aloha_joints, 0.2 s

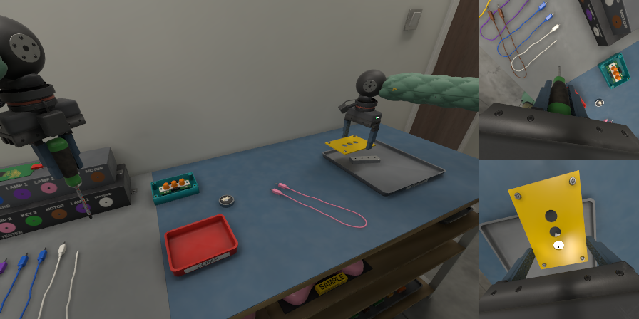R joints 125 75 -119 105 -81 93 -54, 686 -561 105, 0 0 -100, 99 -14 0, 99. L joints 116 52 -96 98 108 -102 80, 763 311 266, 0 0 -100, 55 -84 0, 29. Torso joints 456. Base. Camera 267 210 487, 74 -44 -51, -53 -85 -4
[2.027, 0.905, -1.673, 1.708, 1.884, -1.783, 1.401, 0.27, 2.182, 1.311, -2.075, 1.827, -1.410, 1.619, -0.944, 0.90, 0.456, 0.000, 0.000, 0.000]

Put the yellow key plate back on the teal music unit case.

[2.028, 0.905, -1.673, 1.709, 1.885, -1.784, 1.402, 0.09, 2.148, 1.220, -2.060, 1.839, -1.376, 1.574, -0.855, 0.82, 0.456, 0.000, 0.000, 0.000]
